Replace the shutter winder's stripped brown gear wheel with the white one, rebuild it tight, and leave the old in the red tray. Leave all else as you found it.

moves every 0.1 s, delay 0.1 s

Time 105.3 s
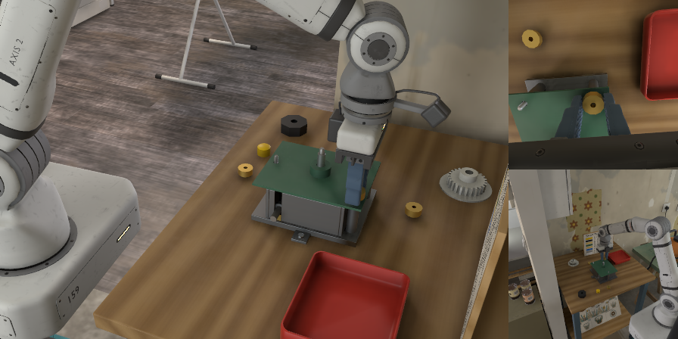C534 R537621409500600500463500407030e452526419

hold
R499499500500505500500
R500499500500526500500
R500498500500546500500
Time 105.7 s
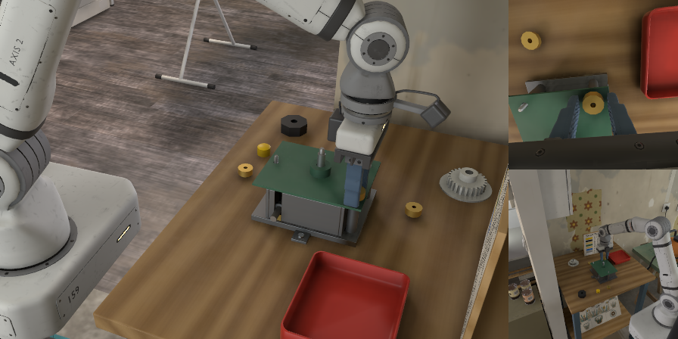C534 R536620409500600500457500410034e452526419

R500499500500556500500
R500499500500558500500
R500500500500559500500
R500500500500559500500
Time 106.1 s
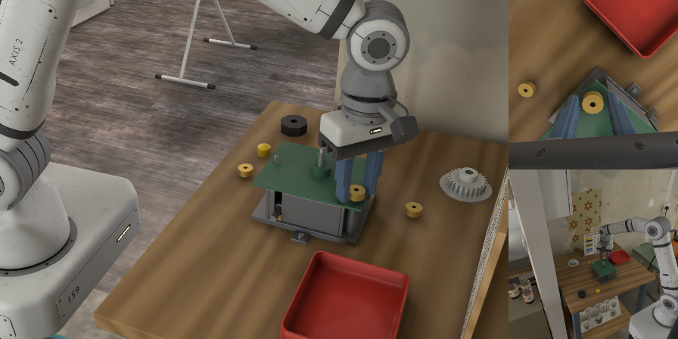C534 R537620409500600500405500468034e451526419

R500500500500558500500
R500500500500558500500
R500500500500558500500
R500500500500558500500
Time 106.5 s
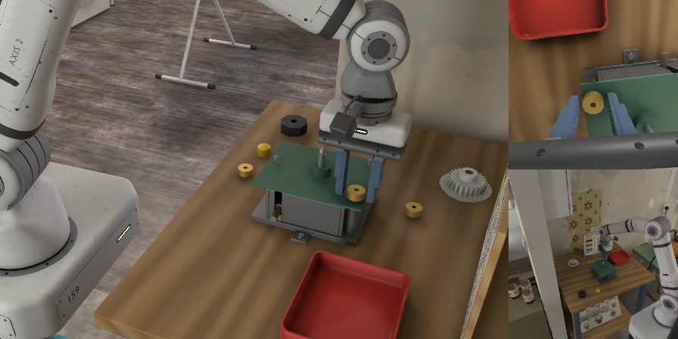C534 R537620409500600500413500550034e452526419

R500500500500558500500
R500500500500559500500
R500500500500559500500
R500500500500558500500
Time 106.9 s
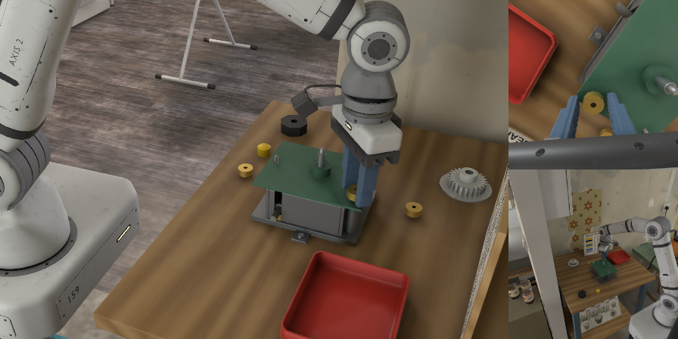C534 R537620409500600500480500598034e452526419

R500500500500558500500
R500500500500558500500
R499500500500559500500
R499500500500559500500
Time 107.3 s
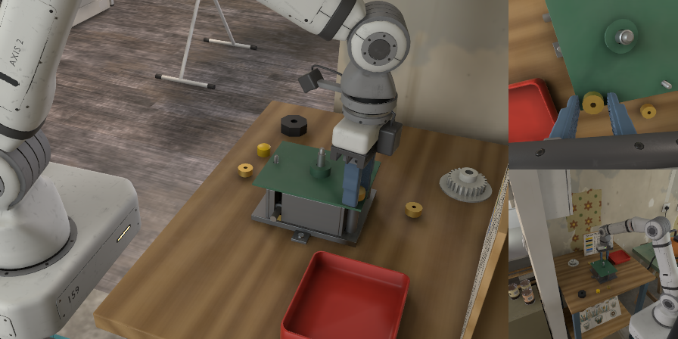C534 R537620409500600500560500580034e452526419

R500500500500558500500
R500500500500558500500
R500500500500558500500
R500499500500558500500
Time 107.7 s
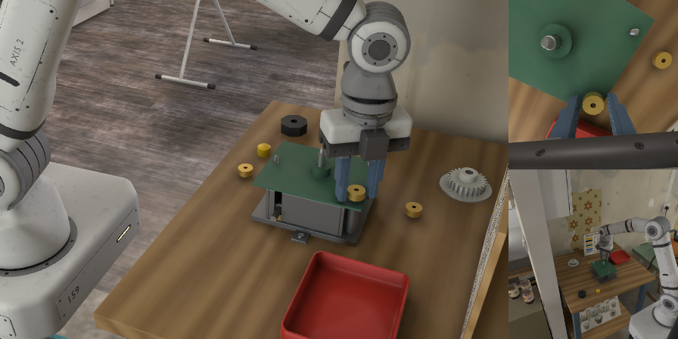C534 R537621409500600500600500508034e452527419

R500500500500559500500
R500500500500559500500
R500500500500558500500
R500500500500553500500
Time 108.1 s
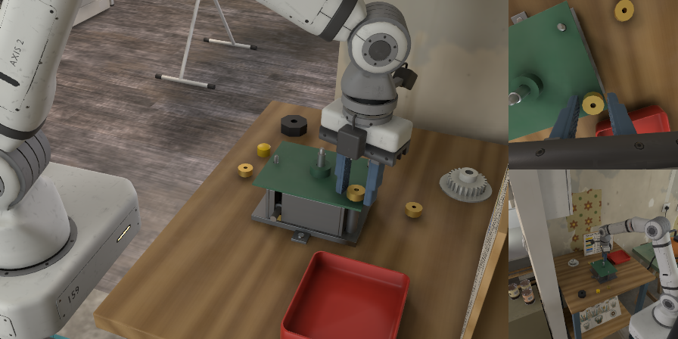C534 R537621409500600500572500431034e452527419

R500500500499533500500
hold
hold
hold
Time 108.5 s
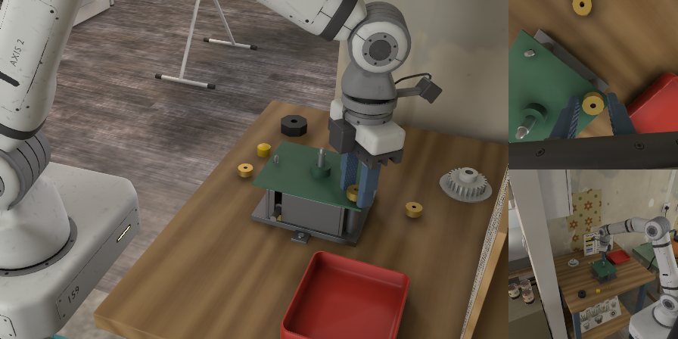C534 R537621409500600500540500408034e452527419

R500500500500500500466
hold
hold
hold
hold
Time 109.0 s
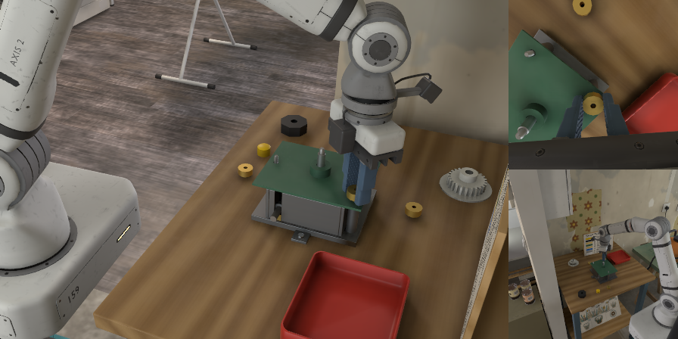C534 R537621409500600500540500408023e452527419

hold
R500499500500494500500
R500499500500474500500
R500499500501454500500
R500499500501444500500
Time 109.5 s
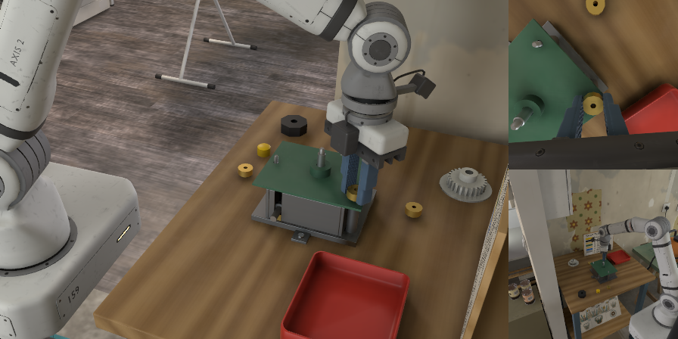C534 R537621409500600499561500421023e452527419

R500499500501442500500
R500499500501441500500
R500499500501441500500
R500499500501442500500
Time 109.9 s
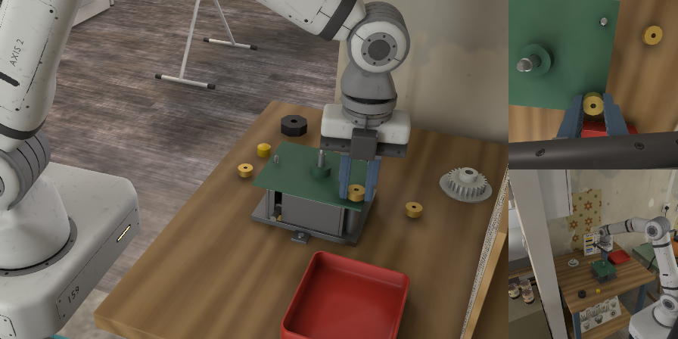C534 R537621409500600500600500493023e452527419

R500499500500442500500
R500499500500442500500
R500498500500441500500
R500498500500441500500
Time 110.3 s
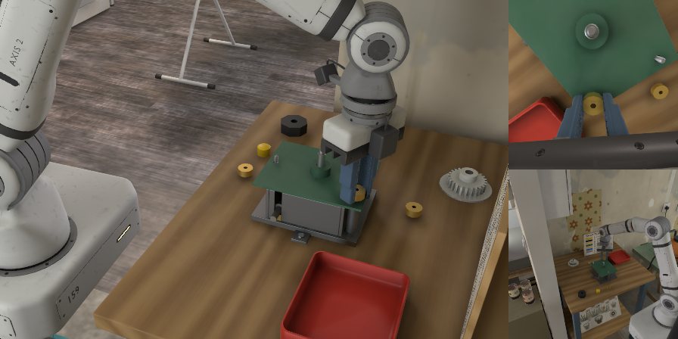C534 R537621409500600500572500569023e452526419

R500498500500442500500
R500498500500442500500
R500498500500442500500
R500498500500441500500
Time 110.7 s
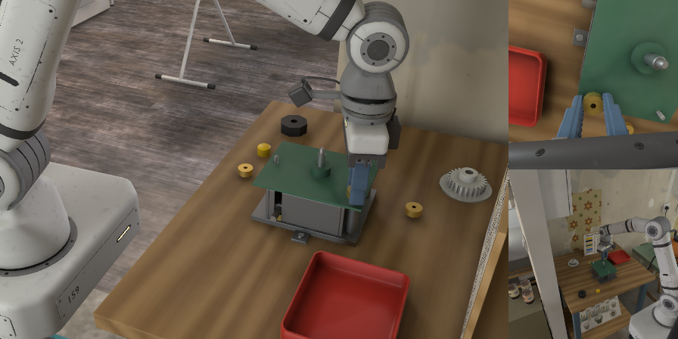C534 R537621409500600500496500600023e452526419

R500498500500441500500
R500498500500442500500
R500498500500442500500
R500498500500441500500
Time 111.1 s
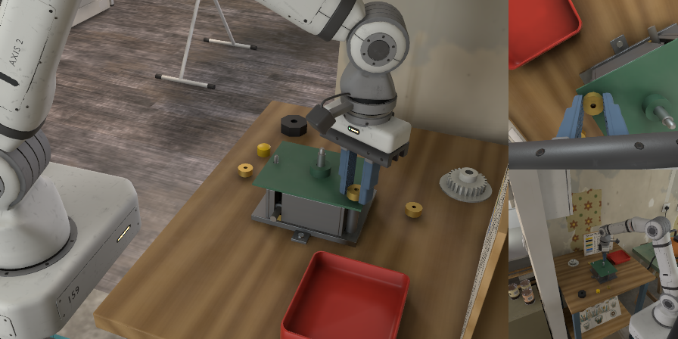C534 R537621409500600500423500563023e452526419

R500498500500441500500
R500498500500442500500
R500498500500442500500
R500497500500441500500
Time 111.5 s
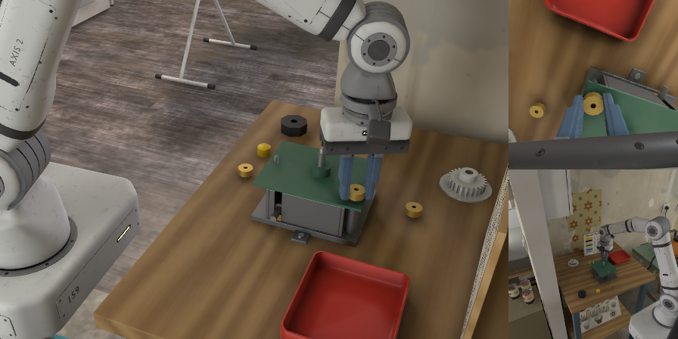C534 R537621409500600500401500484023e452526419

R500497500500441500500
R500497500500442500500
R500497500500447500500
R500497500500467500500
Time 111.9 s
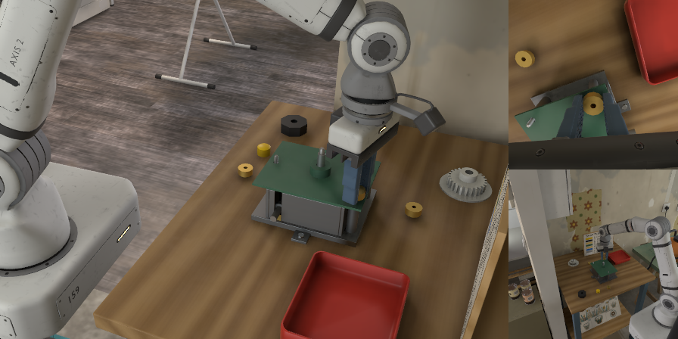C534 R537620409500600500446500416023e452526419

hold
hold
R500500500500500500500
hold
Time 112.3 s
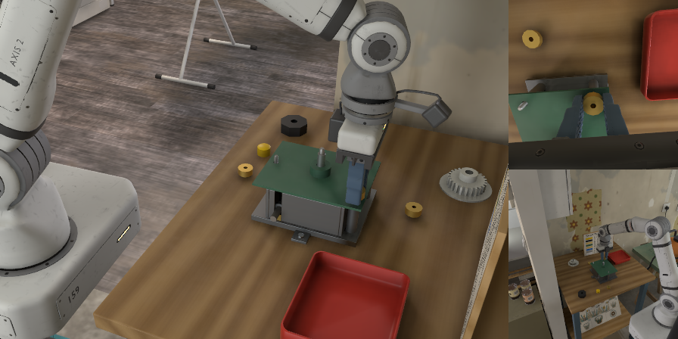C534 R537620409500600500463500407023e452526419

hold
hold
hold
R500500500500500500511
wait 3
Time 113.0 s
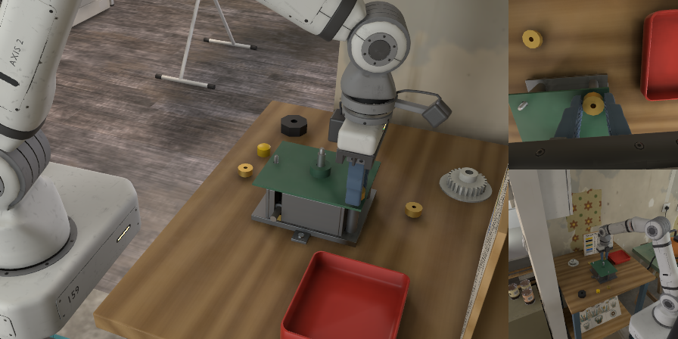C534 R537620409500600500463500407031e452527419

R499499500500511500500
R499498500500534500500
R499498500500552500500
R500499500500559500500
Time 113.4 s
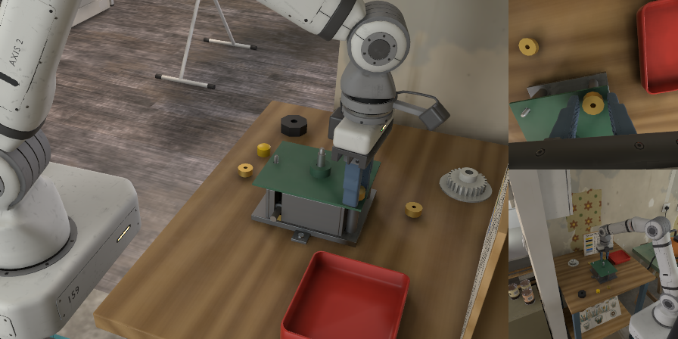C534 R536620409500600500436500423034e451526419

R500500500500560501500
R500500500500560501500
R500500500499560500500
R500500500499561500500
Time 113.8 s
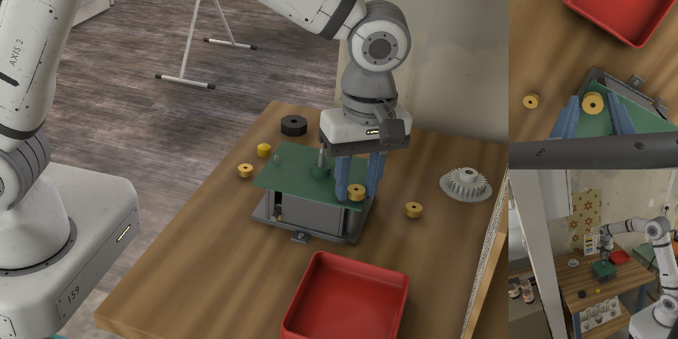C534 R537620409500600500401500488034e452526419

R500500500500561500500
R500500500500560500500
R500500500500560500500
R500500501500560500500
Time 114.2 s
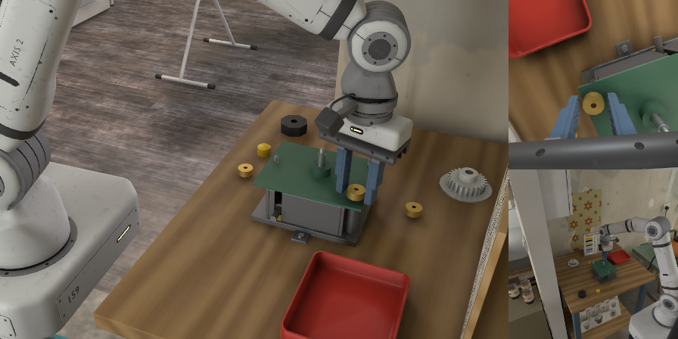C534 R537620409500600500427500568034e452526419

R500500500500560500500
R500500500500560500500
R500500500500560500500
R500500500500560500500
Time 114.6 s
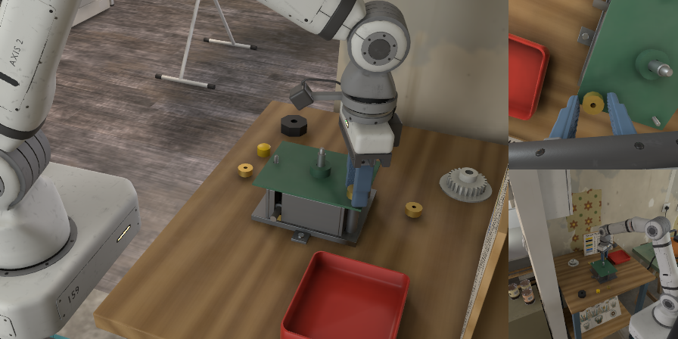C534 R537620409500600500505500600034e452526419

R499500500500560500500
R499500500500561500500
R500500500500550500500
R500500500500526500500
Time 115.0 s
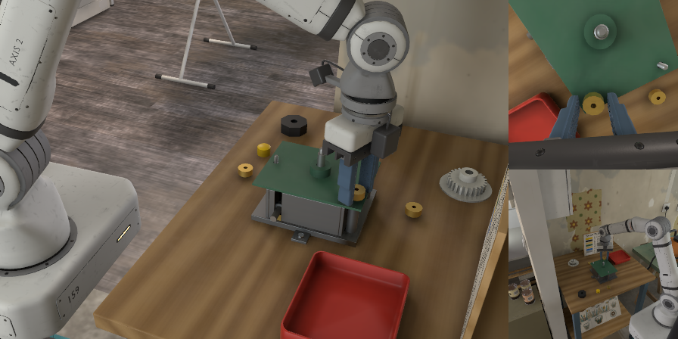C534 R536620409500600500580500560034e452526419

R500500500500508500500
hold
hold
R500499500500499500466
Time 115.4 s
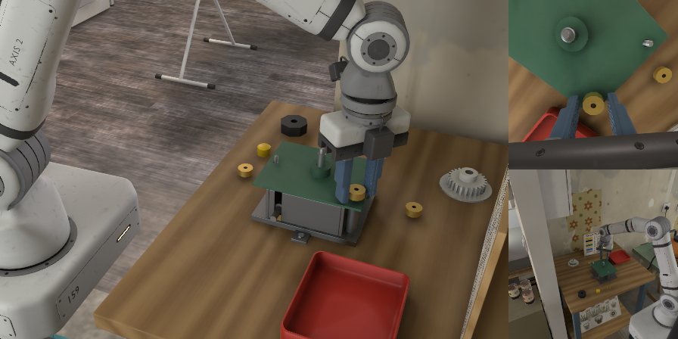C534 R537620409500600500592500539034e452526419

hold
hold
hold
hold
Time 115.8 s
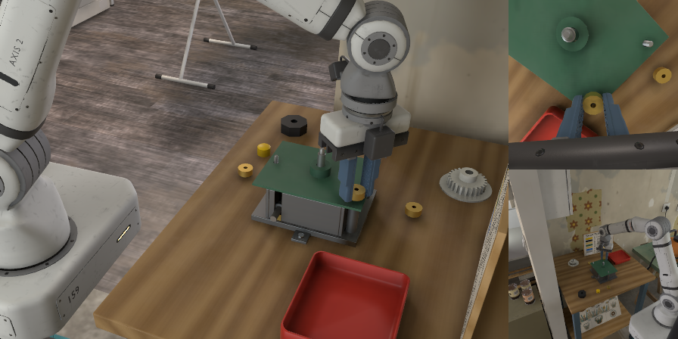C534 R537620409500600500592500540023e452526419

hold
R500500500500490500500
R500500500500469500500
R500500500500453500500
R500500500500446500500
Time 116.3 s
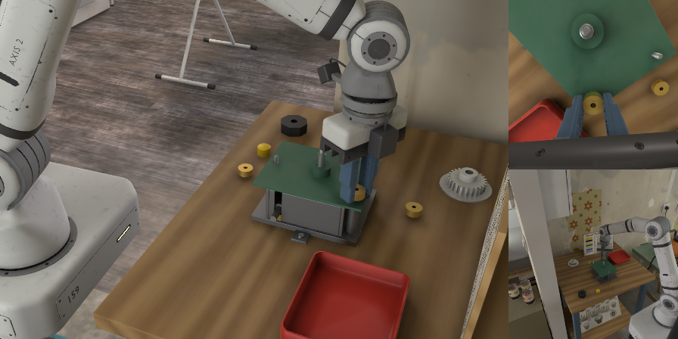C534 R537620409500600500577500564023e452526419

R500499500500445500500
R500499500500445500500
R500499500500445500500
R500499500500445500500
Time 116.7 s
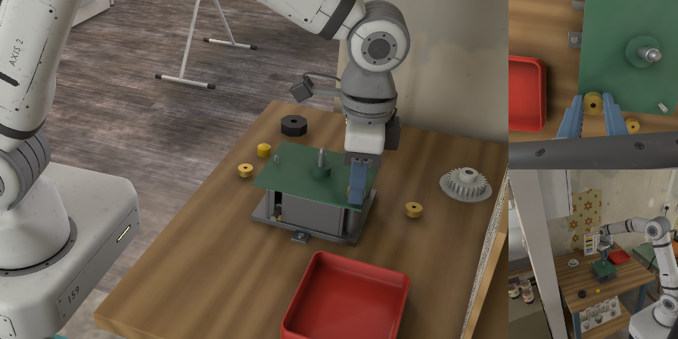C534 R537620409500600500508500600023e452526419

R500499500500445500500
R500499500500445500500
R500499500500445500500
R500499500500445500500
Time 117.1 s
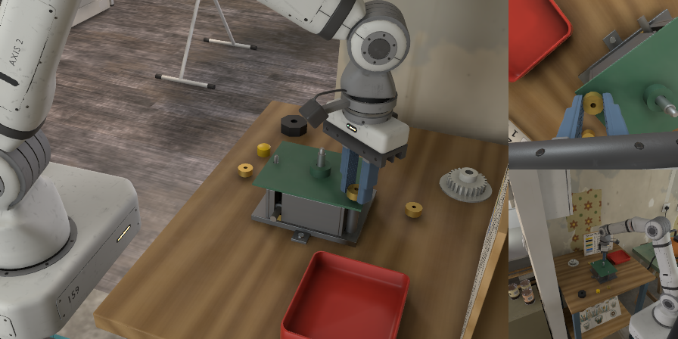C534 R537620409500600500434500575023e452526419

R500498500500445500500
R500498500500445500500
R500498500500445500500
R500498500500445500500
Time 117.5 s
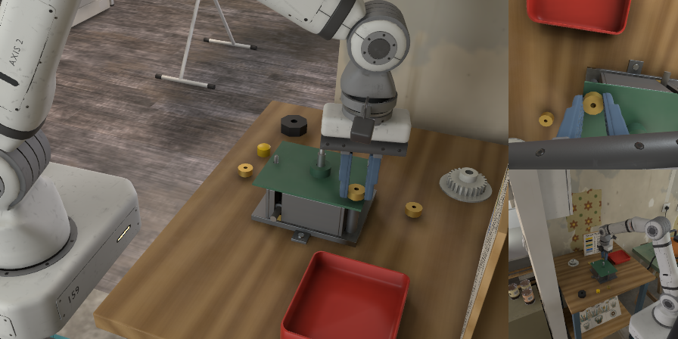C534 R537620409500600500400500506023e451526419

R500498500500455500500
R500500500500476500500
hold
R499500500500499500500
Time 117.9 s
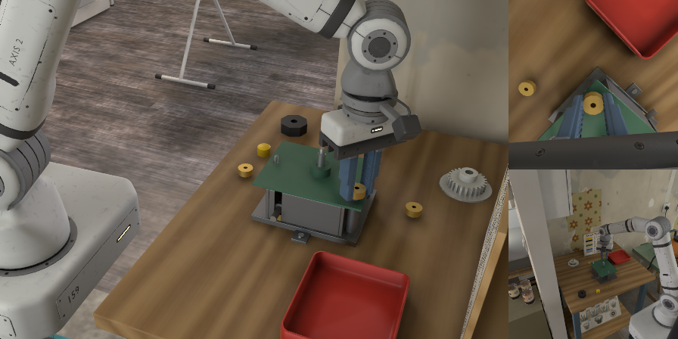C534 R537620409500600500410500456023e451526419

hold
hold
R500490500500507500500
R502481499500517500500
R509478497500535500500
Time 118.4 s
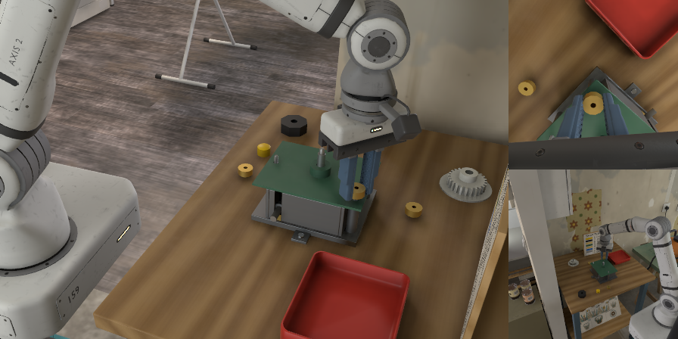C534 R537617409500600500408500462023e450526419

R517482493500551501500
R524491490500559501500
R528498488500560500500
R528506488500561499500
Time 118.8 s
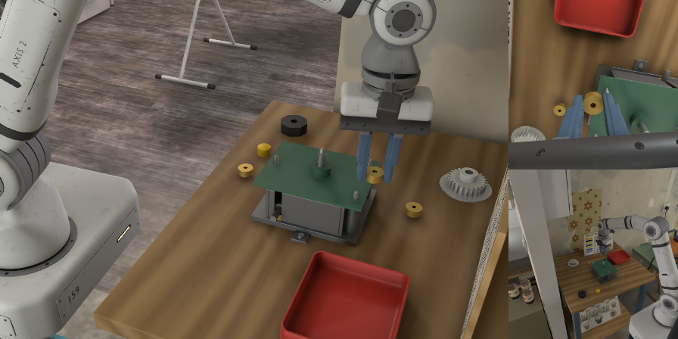C534 R543611407500600500403500522023e455528418

R527512489500561500500
R520519492500561500500
R513526495499561500500
R507529497499561500500
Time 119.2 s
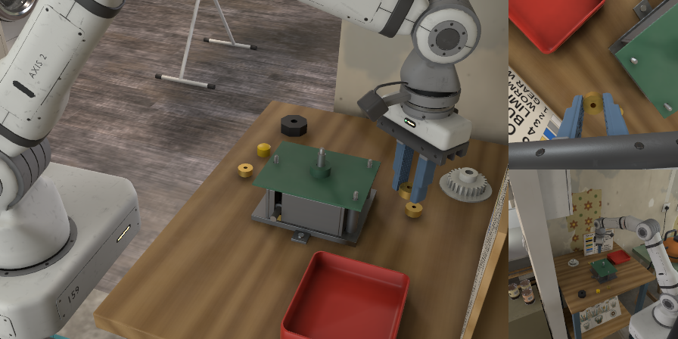C534 R554616402500600500455499589023e465535416

R504531499500558500500
R502534499500541499500
R500535500500522499500
R500528500500508500500
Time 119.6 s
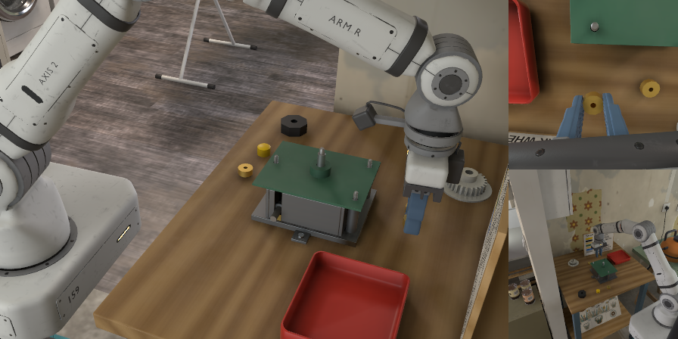C534 R556629402500600500531500595023e470539415

R500519500
R500509500500500500500
hold
hold
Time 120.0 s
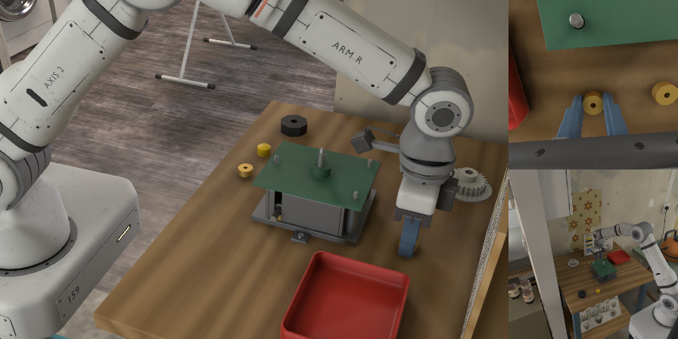C534 R556638401500600500538500593023e473541414

R500500500
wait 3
R500500500500500500527
hold
hold
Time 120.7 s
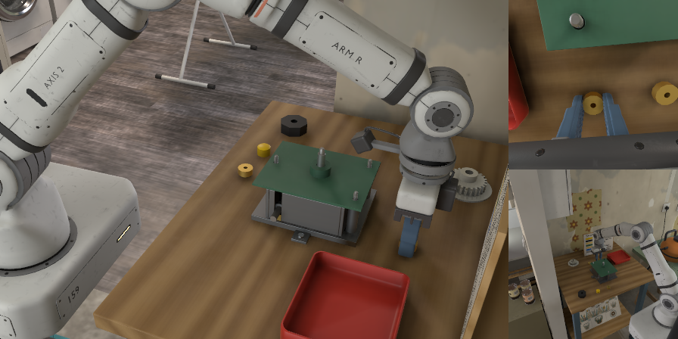C534 R556638401500600500538500593025e473541414

hold
hold
hold
R500497500
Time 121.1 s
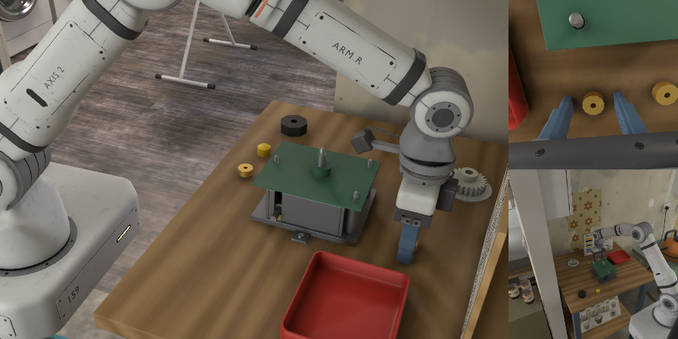C534 R556638401500600500538500593050e473541414

R500489500
R500476500
R499459500
R496449503
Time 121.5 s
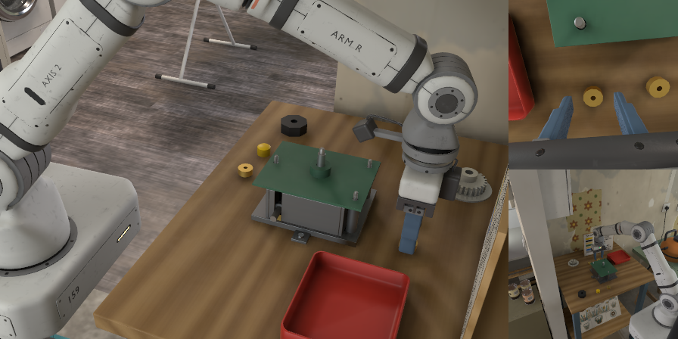C534 R556631401500600500538500593050e471540415

R489447509
R480455517
R468467526
R460478532
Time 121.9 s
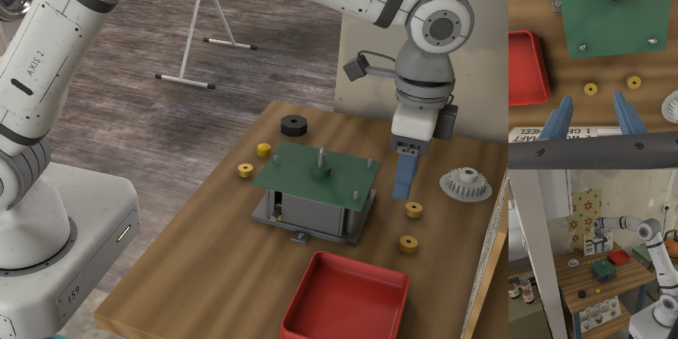C534 R550611406500600500538500593050e462533417

R456485536
R457494535
R459508533
R467520527
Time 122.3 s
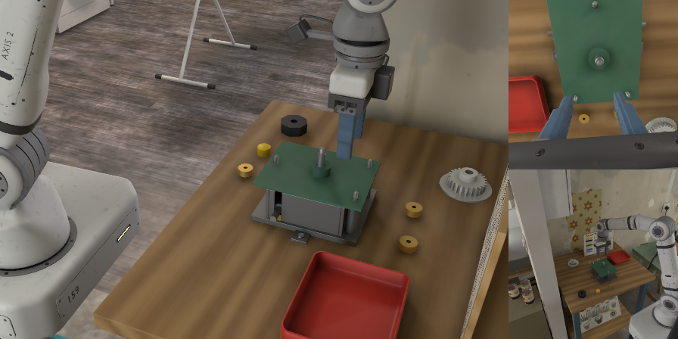C534 R530607422500600500538500593050e442522424

R482529515
R495531504
R501527500
R500517500
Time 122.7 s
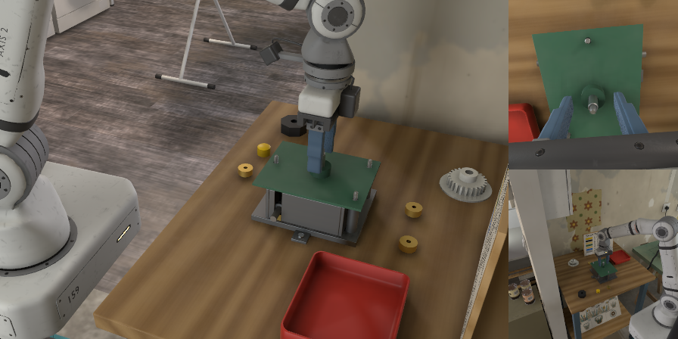C534 R525618426500600500538500593050e441522425

R500507500
hold
hold
hold
R500499500500500500460
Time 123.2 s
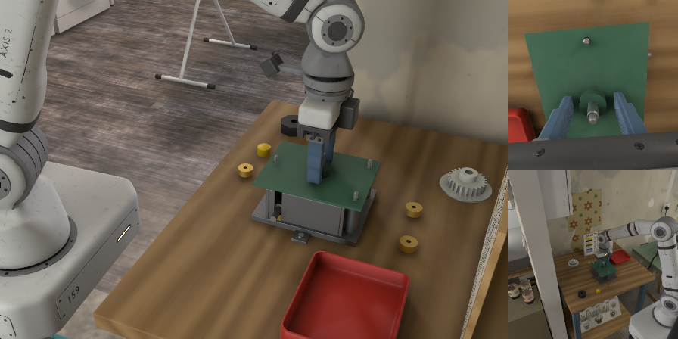C534 R526621426500600500538500593050e443522425

R500500500500500500460
R500500500500500500460
R500500500500500500460
R500499500500500500461
hold
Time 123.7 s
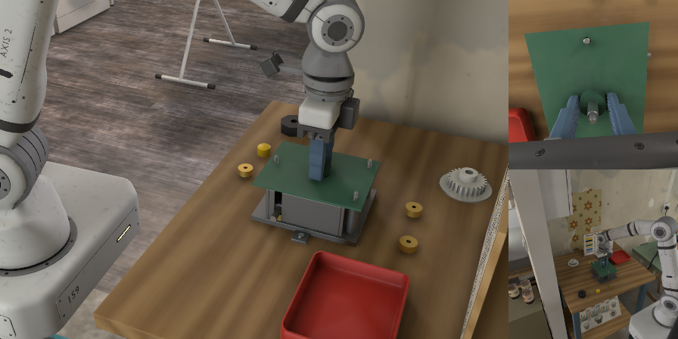C534 R526621426500600500538500593032e443522425

R500496500
R500487500
R500475500
R499460500
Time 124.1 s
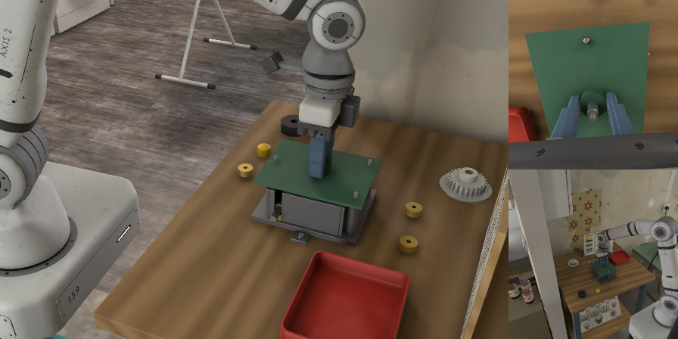C534 R526619426500600500538500593031e442522425

R503456505
R512465519
R521481533
R526494541
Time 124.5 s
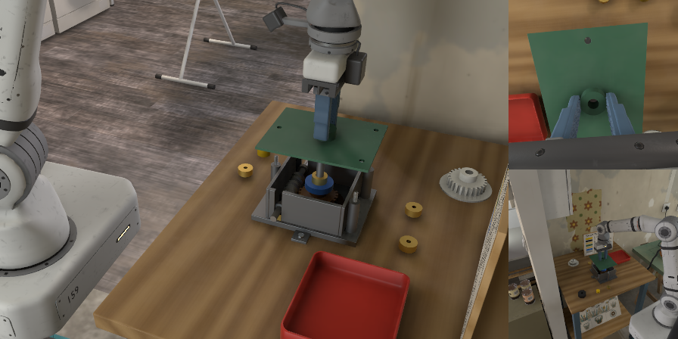C534 R527604429500600500538500593031e439521426

R527501542
R528505543
R528508543
R527512542
